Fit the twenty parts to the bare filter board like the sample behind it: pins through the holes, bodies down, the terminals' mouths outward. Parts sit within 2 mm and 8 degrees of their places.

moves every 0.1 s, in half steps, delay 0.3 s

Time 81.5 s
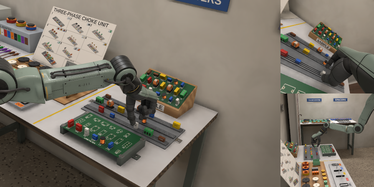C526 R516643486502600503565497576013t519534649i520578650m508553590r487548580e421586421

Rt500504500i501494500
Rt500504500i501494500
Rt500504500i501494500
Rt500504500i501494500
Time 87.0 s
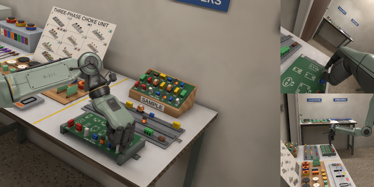C526 R502641444504600496576494435008t519537648i521573650m508554577r487551570e402591414

Rm499501505
Rm500500503r500500502
hold
R501498501500498500500t500498500i500502500m500500502
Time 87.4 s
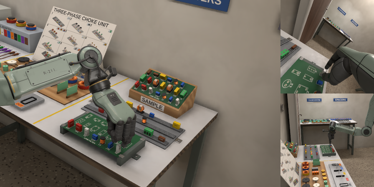C526 R502637443504600496576494435006t520538648i521574650m508553586r487549578e402591414

R507490505500490500500t500497500i499504500m500500502
R515484511500482500500t500497500
R529486520501466501500
R541492530501450501500
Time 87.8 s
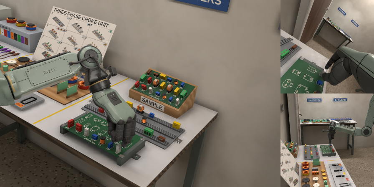C526 R502636444504600496578494438009t519537648i521576650m508553589r487549579e402591414

R549498536501440499500
R555500539501434499500
R554504538501434499500
R552506536501438499500
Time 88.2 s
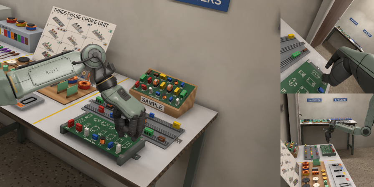C526 R512635451504600498597495475012t519535648i520578650m508553590r487549579e404591414

R549508536503440500500
R548510535503442500500
R548514535501442499500
R548514535500442500500
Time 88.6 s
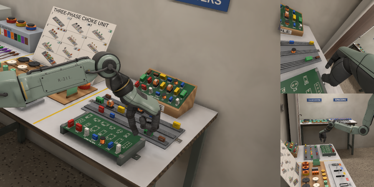C526 R524636460504600501598496522012t519535648i520578650m508553590r487549579e412589415

R549518533501442501500
R545522532503446500500
R534522526501458499500
R525518518501470499500
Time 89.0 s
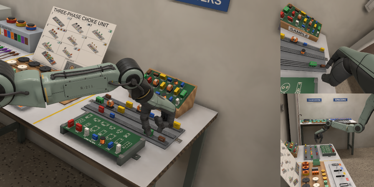C526 R534640467503600502579497561012t519535648i520578650m508553590r487549579e427584418

R512516510501484501500
R504512504501494501500
hold
hold
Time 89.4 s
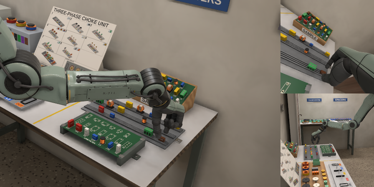C526 R539644471502600502566497575012t519535648i520578650m508553590r487549579e439578420

hold
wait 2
R500510500499502499500t500502500i500497500
R500518500499504499500t500505500i501494500
R499518499i501494500
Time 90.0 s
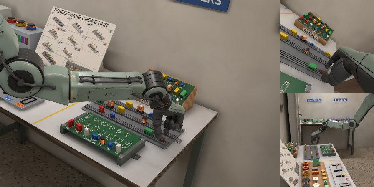C526 R539645471502600503566496575012t519535648i520578650m508553590r487549579e439578420

R500510500t500504500i501494500
Rt500503500i501494500
Rt500503500i501494500
Rt500504500i501494500
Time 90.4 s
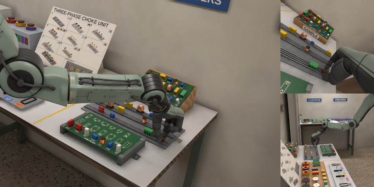C526 R539648470503600502567497574004t520540648i521572650m508553590r487549579e439578420

Rt500499500i500498499
Rt501506498i501492497m500500499r500500499
Rt501512496i502486495m500499496r500500496
Rt502518494i503483493
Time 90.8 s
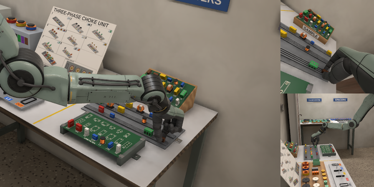C526 R539648471503600502567496574000t520541649i522567651m508553590r487549579e439578420

Rm500500496r500500496
R499492499t502517494i503483493m500500496r500500497
R496482501500502500500m500500496r500500497
R483468505501510499500m500500496r500500497
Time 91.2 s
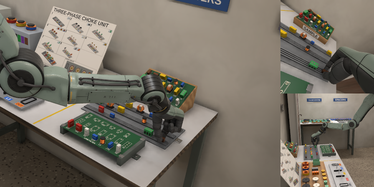C526 R539648471503600502567497574000t520543648i522566650m508552585r487549575e439578420

R468458510501522499500m500500496r500501497
R453462516500532500500
R440470520500540500500m500500496r500501497
R434478523500544500500
